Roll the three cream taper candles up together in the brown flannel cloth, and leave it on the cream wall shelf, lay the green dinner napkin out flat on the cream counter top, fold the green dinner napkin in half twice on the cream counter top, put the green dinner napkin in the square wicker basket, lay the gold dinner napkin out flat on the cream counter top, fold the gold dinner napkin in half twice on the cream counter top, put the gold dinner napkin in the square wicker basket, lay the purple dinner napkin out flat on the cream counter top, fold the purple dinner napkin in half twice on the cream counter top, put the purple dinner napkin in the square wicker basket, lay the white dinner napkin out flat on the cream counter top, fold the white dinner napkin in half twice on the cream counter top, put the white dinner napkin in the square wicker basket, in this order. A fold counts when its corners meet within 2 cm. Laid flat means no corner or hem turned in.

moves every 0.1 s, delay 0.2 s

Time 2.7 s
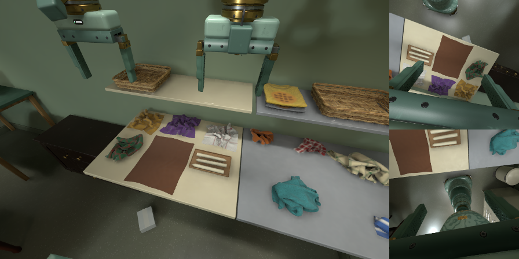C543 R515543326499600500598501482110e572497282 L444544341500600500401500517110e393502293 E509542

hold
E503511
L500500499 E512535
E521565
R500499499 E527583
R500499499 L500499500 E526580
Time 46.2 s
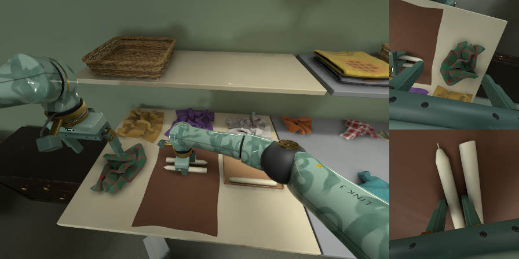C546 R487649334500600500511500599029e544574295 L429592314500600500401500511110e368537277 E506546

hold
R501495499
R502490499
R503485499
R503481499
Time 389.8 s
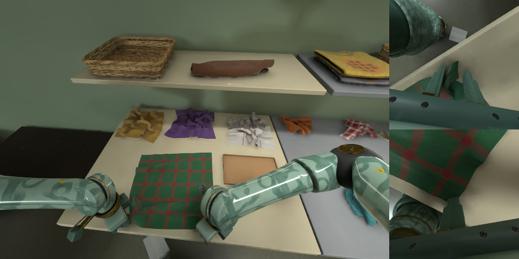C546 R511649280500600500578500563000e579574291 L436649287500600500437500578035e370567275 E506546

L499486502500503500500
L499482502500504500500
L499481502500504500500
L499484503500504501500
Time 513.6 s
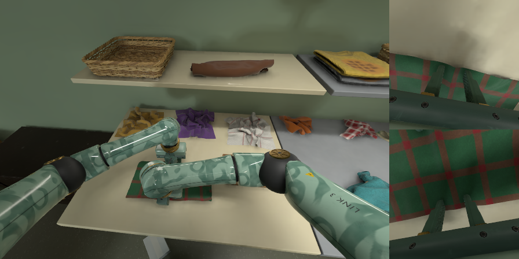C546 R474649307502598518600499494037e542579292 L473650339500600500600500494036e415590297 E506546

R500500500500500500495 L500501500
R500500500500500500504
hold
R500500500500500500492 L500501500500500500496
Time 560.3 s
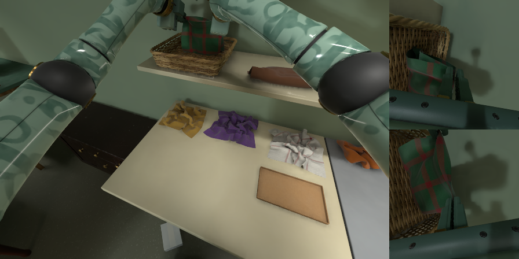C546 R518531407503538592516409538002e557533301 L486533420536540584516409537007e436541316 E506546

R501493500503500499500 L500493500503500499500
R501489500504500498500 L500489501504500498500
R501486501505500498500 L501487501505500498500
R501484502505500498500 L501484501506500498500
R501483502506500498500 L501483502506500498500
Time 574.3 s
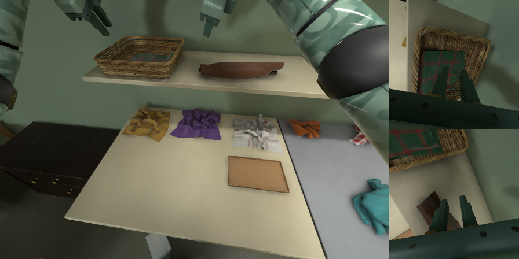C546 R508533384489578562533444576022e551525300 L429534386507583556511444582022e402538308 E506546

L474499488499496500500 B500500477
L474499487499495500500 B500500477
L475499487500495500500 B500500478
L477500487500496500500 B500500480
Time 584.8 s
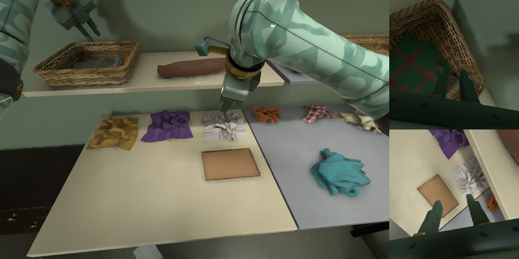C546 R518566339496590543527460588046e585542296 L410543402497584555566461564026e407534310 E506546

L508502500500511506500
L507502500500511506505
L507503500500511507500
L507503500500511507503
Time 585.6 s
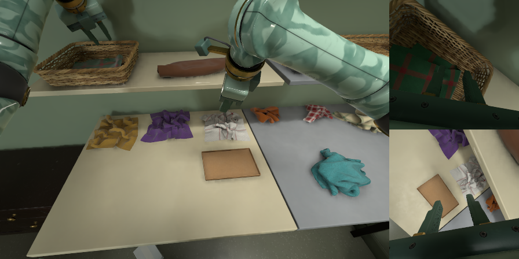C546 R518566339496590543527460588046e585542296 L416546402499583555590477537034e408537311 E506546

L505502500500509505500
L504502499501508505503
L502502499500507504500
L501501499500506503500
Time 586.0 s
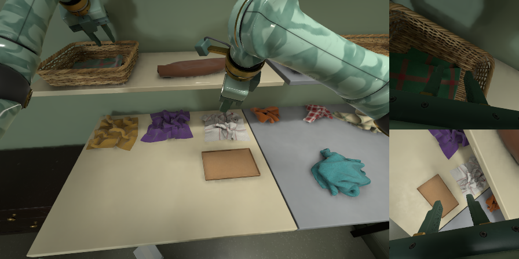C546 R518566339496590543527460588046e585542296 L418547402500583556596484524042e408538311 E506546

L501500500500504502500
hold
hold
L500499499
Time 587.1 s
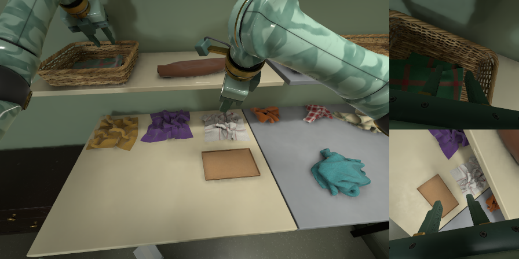C546 R518566339496590543527460588046e585542296 L416549403499584555598490517042e408539311 E506546

L473509505498500504500
L478509505499500504500
L483510504500499504500
L489510503
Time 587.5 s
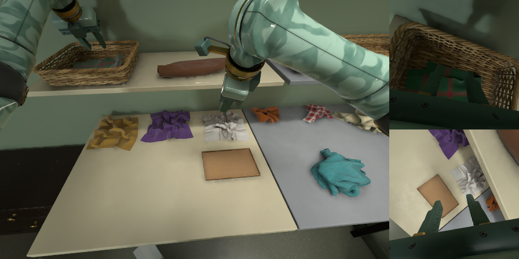C546 R518566339496590543527460588046e585542296 L405552405494585553598496517042e408536311 E506546

L494511502500500501500
L497511502
L498511501
L499509501
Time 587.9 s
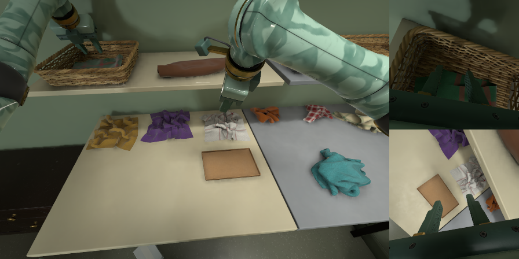C546 R518566339496590543527460588046e585542296 L400557407491585552598500517042e408537311 E506546

L500506500
hold
hold
hold
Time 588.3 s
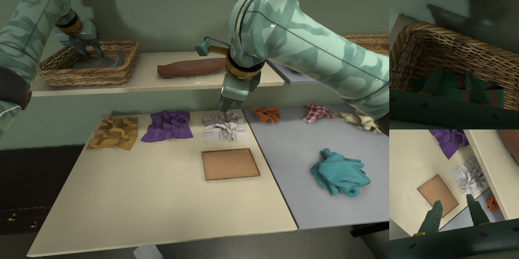C546 R518566339496590543527460588046e585542296 L399561407491585552598500517042e407539311 E506546

L500501498
L500502497
L500503497
L500503497
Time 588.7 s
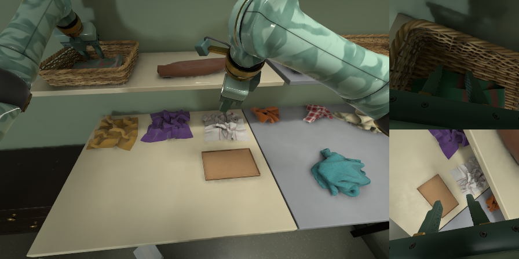C546 R518566339496590543527460588046e585542296 L399562407491585552598500517042e407540310 E506546

L500502497
hold
hold
hold
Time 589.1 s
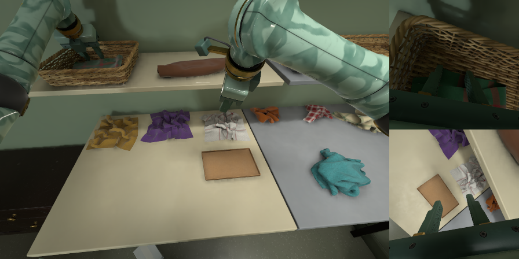C546 R518566339496590543527460588046e585542296 L399562406491584553598500517042e405542310 E506546

L499502500499500500491
hold
hold
L499502500500500500503
L499502500500500500497
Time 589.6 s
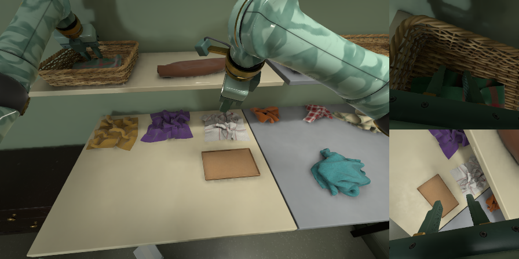C546 R518566339496590543527460588046e585542296 L399562406491585552598499517033e405542310 E506546

hold
L500502500
hold
L499502500499500501493
hold
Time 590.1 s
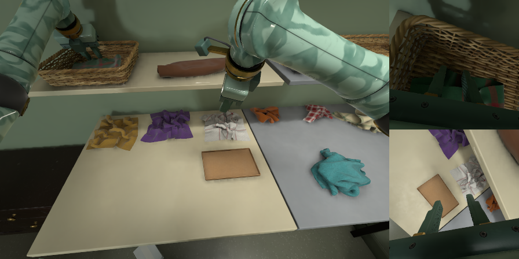C546 R518566339496590543527460588046e585542296 L399562406492585553599499517030e405542310 E506546

hold
hold
L499502500500500500495
hold
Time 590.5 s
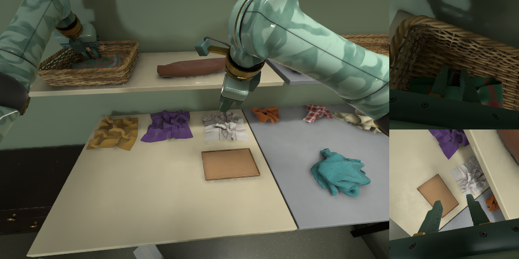C546 R518566339496590543527460588046e585542296 L399562406491585552599500517023e405542310 E506546

hold
hold
L499502500500499500494
hold
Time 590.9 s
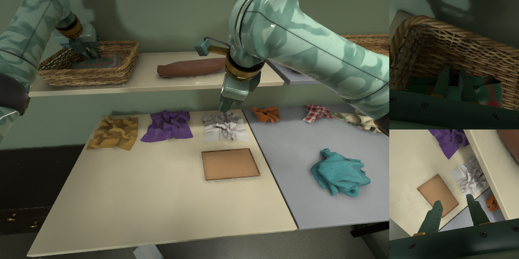C546 R518565339496590543527460588046e585542296 L399562406491585553599499517018e405542310 E506546

hold
hold
L499502500499500501496
hold
hold
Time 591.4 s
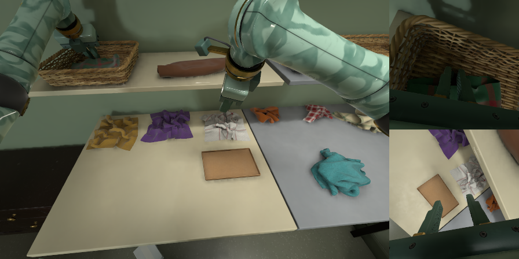C546 R518565339496590543527460588046e585542296 L399562406491585553598499518013e405542310 E506546

L500502499500500500500
L500502500500500500495
L500502500
hold
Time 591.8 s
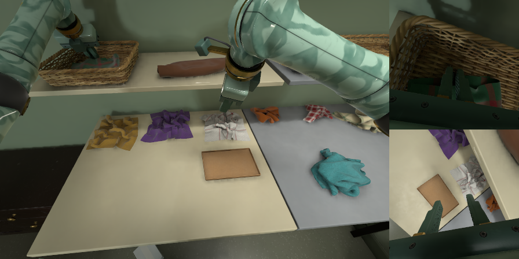C546 R518566339496590543527460588046e585542296 L399562406491585552598500518008e405542310 E506546

hold
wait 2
L501497499
L502490497
L504480495
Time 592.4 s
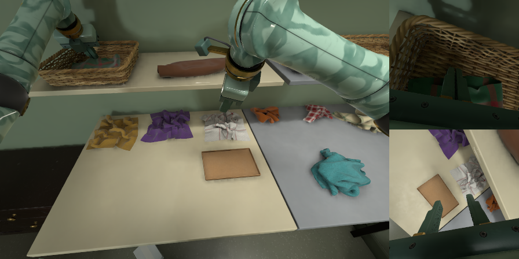C546 R518565339496590543527460588046e585542296 L399562406491585552598500518002e405542310 E506546

L506472492
L507466490
L507463489e501481498
L507463488
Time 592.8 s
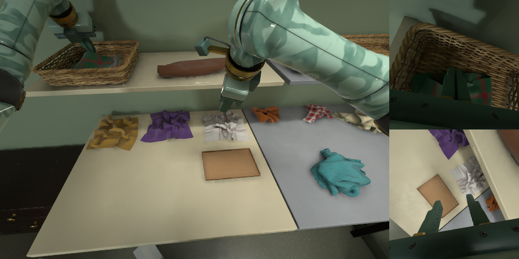C546 R518565339496590543527460588046e585542296 L401553404491585552598500518002e405539310 E506546

L506463487500500500500
L506464487503500499500
L506464486506499498500
L505463485508498497500
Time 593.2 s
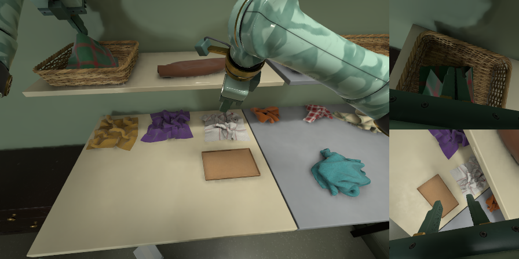C546 R518566339496590543527460588046e585542296 L404537399491584553598500518002e406531309 E506546

L505461483510498497500
L506459482511497496500
L506459481512497496500
L506460479512498496500
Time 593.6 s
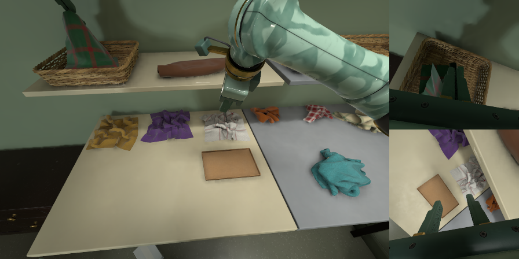C546 R518566339496590543527460588046e585542296 L406521392492577564598493520002e401529307 E506546

L505463479513498496500
L506465479513497496500
L507468478511497496500
L507471477508496494500
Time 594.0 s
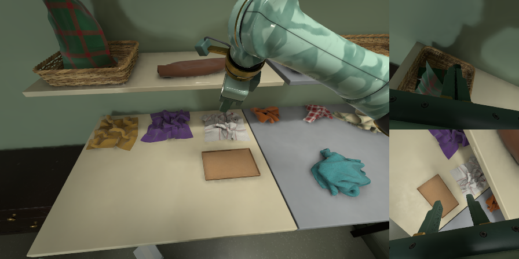C546 R518566339496590543527460588046e585542296 L409504383494563577596483521002e396528304 E506546

L508474477505495491500
R499500499500498502500 L508475475503494490500
R498502498499497504500 L508475474502494491500
R497504497499497505500 L509476474502494491500
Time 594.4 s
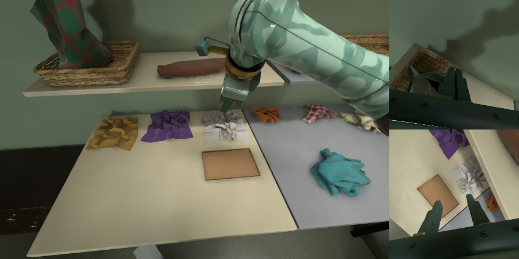C546 R518566339495590543526460588046e585542296 L412492374494555583592471526002e393525301 E506546

R495505497499496506500 L510478474503494491500
R493507497499495507500 L510481474503494490500
R492510495499495507500 L510484474503494490500
R491511494499495507500 L509488475502494490500
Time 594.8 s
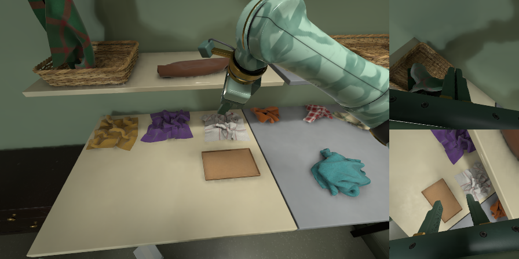C546 R516568338486590541524463590046e586547295 L416482362494552585585457532002e391518298 E506546

R491512494499495508500 L509492476502494490500
R490513494499495509500 L510498476498493490500
R489514494499495509500 L510503475494492490500
R488515493498494509500 L510507474492491489500e492476475
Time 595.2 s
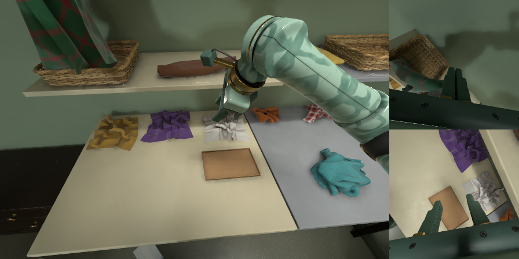C546 R513573336473588538522467592046e588556294 L420478352494551586574444538002e388512292 E506546

R488516492498493509500 L509510474491491489500e491477472
R487516491499493510500 L509512474491491489500e493479473
R487517492499494510503 L510515475490491488500e495482476
R488517492498494510500 L510517476490491488500
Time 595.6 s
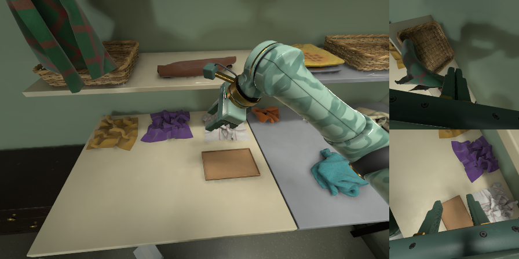C546 R507580333458584533517472594046e588567290 L424482341491561578558439554002e385503283 E506546

R488516492498494510500 L510518477491491489500
R487516491499494510500 L509519480491491489500
R487516491499493509500e494528485 L509519482491491489500
R488516492499493509500 L508519486491491489500
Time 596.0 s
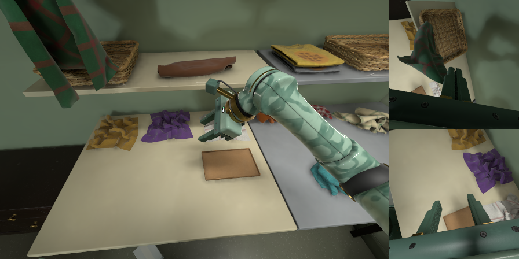C546 R502587330443578526512476596049e587580285 L428490331492573568539439569002e382497274 E506546

R489516492498494510500 L508520489491491490500
R489514492498494509500 L507524492490492492500
R490514493499494509500 L507528493490493494500
R490513493499495509500 L506534494490493496500
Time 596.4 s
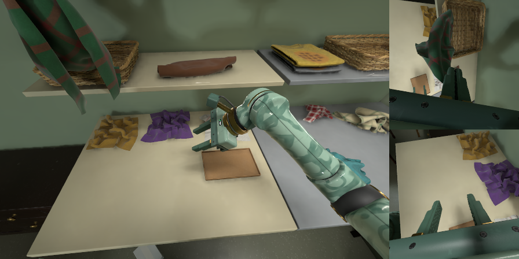C546 R497594327430569518505479598049e584591278 L432498326495582557520445581002e381496270 E506546

R491512493499495508500 L507539494489493496500
R492510494499495507500 L507541495489493496500
R493508495498495507500 L505541495490493496500
R494507495499495507500 L505538496491494496500
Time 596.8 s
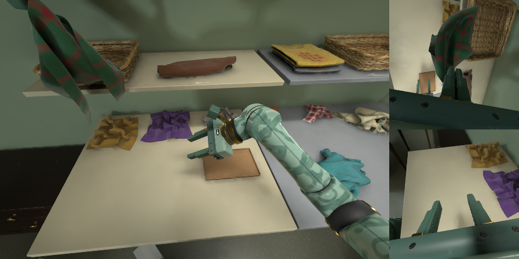C546 R492600324421560511500481598049e582598272 L435514323495590543507457590002e380498271 E506546

R495505496499496507500 L504534496491495496500
R497503497499497506500 L503524497492495496500
R498501498499497504500 L502515497494496497500
R499501498500498502500 L501508498496497499500
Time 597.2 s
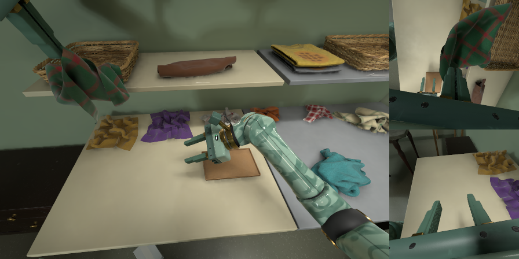C546 R490603322415552505495482598049e580602269 L436530321497595530497470595002e378503274 E506546

L501502499
hold
hold
hold
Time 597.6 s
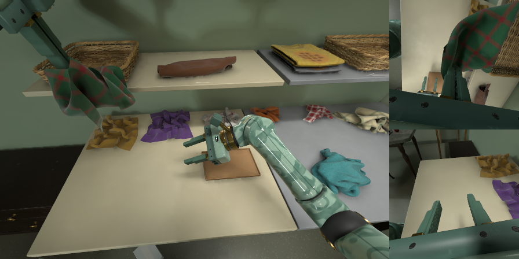C546 R490603322413549503493482598049e579603268 L437533321498597525493474596002e378504275 E506546

hold
hold
hold
hold
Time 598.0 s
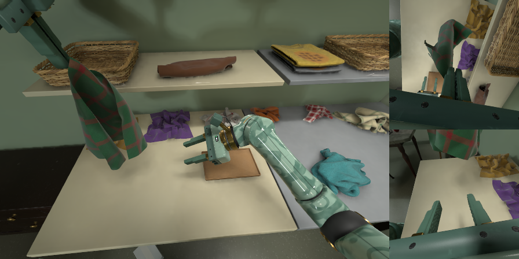C546 R490603322413549503493482598049e579603268 L437533321498597526493474596002e378504275 E506546

hold
hold
hold
hold
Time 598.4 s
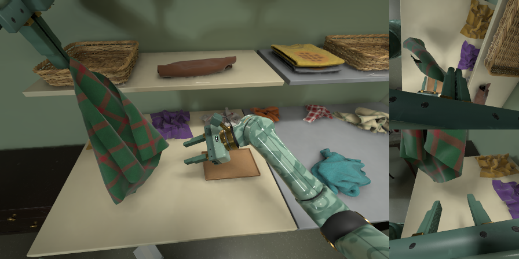C546 R490603322413549503493482598049e579603268 L437533321498597526493474596002e378504275 E506546

hold
hold
hold
hold
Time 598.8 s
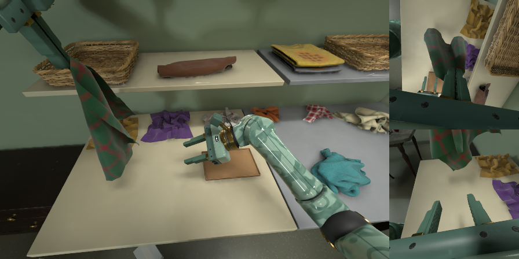C546 R490603322413549503493482598049e579603268 L437533321498597526493474596002e378504275 E506546

hold
hold
hold
hold
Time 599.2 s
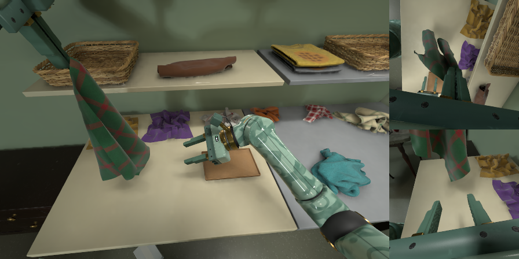C546 R490603322413549503493482598049e579603268 L437533321498597526493474596002e378504275 E506546

hold
hold
hold
hold
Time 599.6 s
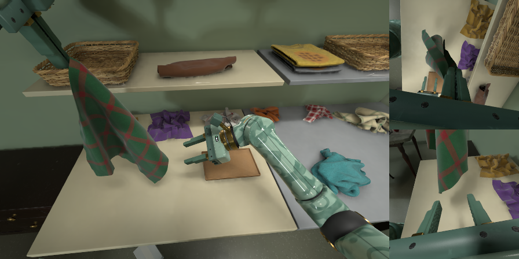C546 R490603322413549503493482598049e579603268 L437533321498597526493474596002e378504275 E506546

hold
hold
hold
hold
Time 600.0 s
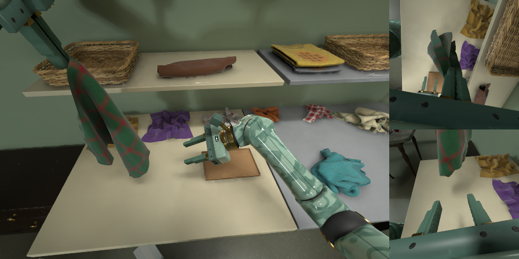C546 R490603322413549503493482598049e579603268 L437533321498597526493474596002e378504275 E506546

hold
hold
hold
hold
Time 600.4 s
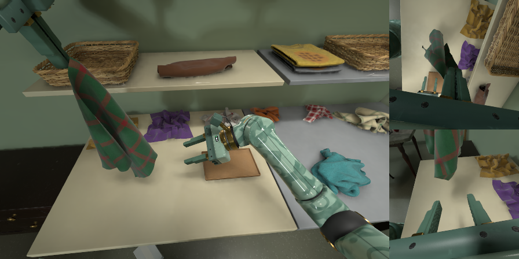C546 R490603322413549503493482598049e579603268 L437533321498597526493474596002e378504275 E506546

hold
hold
hold
hold
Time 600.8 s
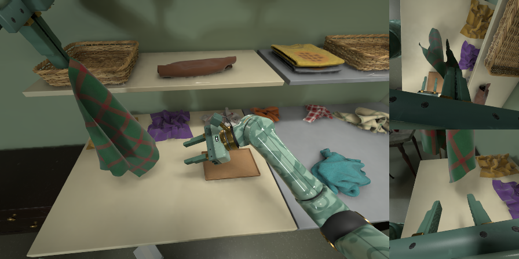C546 R490603322413549503493482598049e579603268 L437533321498597526493474596002e378504275 E506546

hold
hold
hold
hold
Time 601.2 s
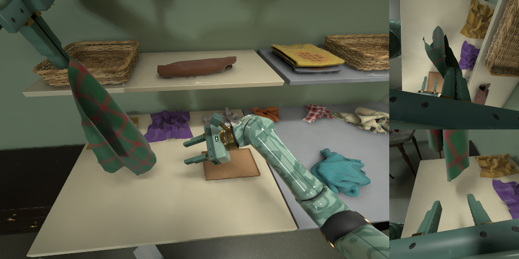C546 R490603322413549503493482598049e579603268 L437533321498597526493474596002e378504275 E506546

hold
hold
hold
hold
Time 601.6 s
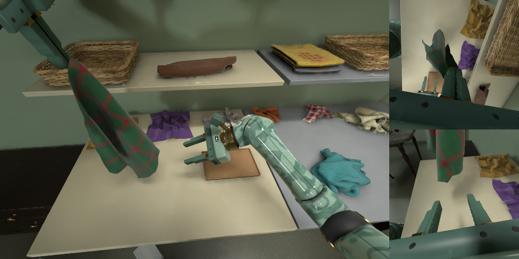C546 R490603322413549503493482598049e579603268 L437533321498597526493474596002e378504275 E506546

hold
hold
hold
hold
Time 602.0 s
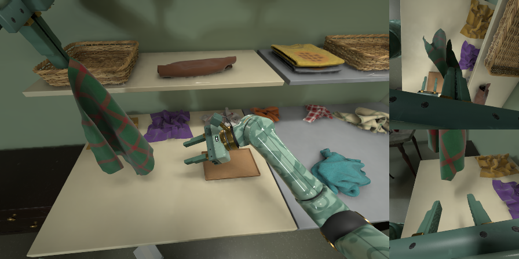C546 R490603322413549503493482598049e579603268 L437533321498597526493474596002e378504275 E506546

hold
hold
hold
hold
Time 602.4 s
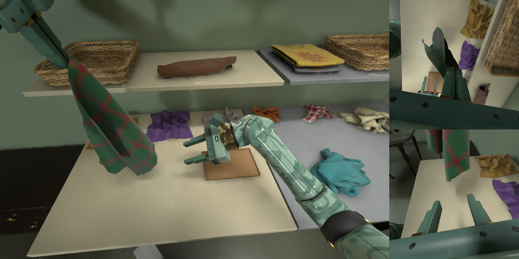C546 R490603322413549503493482598049e579603268 L437533321498597526493474596002e378504275 E506546

hold
hold
hold
hold
